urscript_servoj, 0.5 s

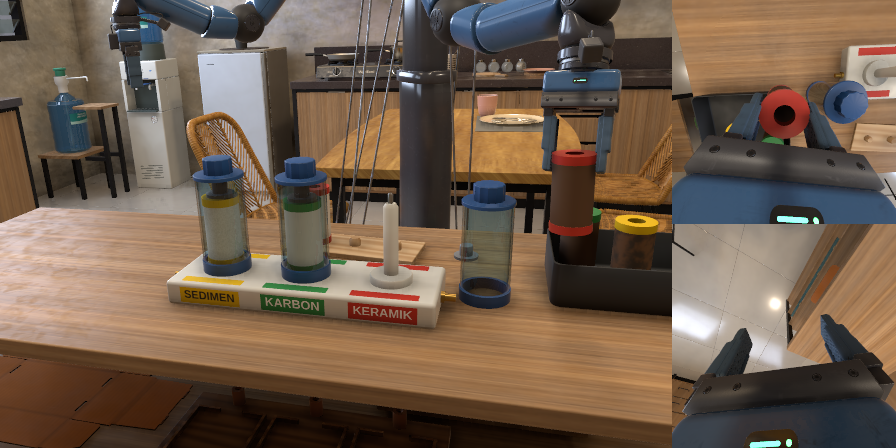R joints -7 35 79 0 -114 7, 620 -149 294, 0 0 -100, 0 100 0, 94. L joints 90 33 67 13 -87 130, 132 812 216, 22 22 -95, 63 -78 -3, 57. Torso joints 830. Base. Camera 733 1419 409, -35 -88 -32, -92 39 -4
servoj([-0.1211, 0.6161, 1.3801, 0.0005, -1.9965, 0.1214]) # right
rq_move(0) # right
servoj([1.5675, 0.5734, 1.1729, 0.2257, -1.5196, 2.2640]) # left
rq_move(101) # left
set_torso([0.830])
set_base([0.000, 0.000, 0.0000])

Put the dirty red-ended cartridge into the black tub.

servoj([-0.1207, 0.6170, 1.3773, 0.0003, -1.9950, 0.1208]) # right
servoj([1.6522, 0.5810, 1.0584, 0.2528, -1.4717, 2.1571]) # left
rq_move(128) # left
set_base([0.000, 0.000, 0.0001])
